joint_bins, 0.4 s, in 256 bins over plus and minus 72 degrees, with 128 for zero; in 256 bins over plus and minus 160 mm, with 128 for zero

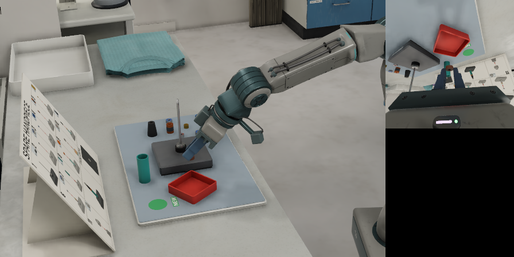R joints 20 6 38 100 -33 44 49, 601 78 116, 62 -15 -77, 24 97 1, 17. Torso joints 232. Base. Camera 529 1363 852, 4 -88 -47, -100 -2 -5

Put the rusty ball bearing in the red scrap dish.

125 130 127 135 120 122 138 0 128 128 128 128
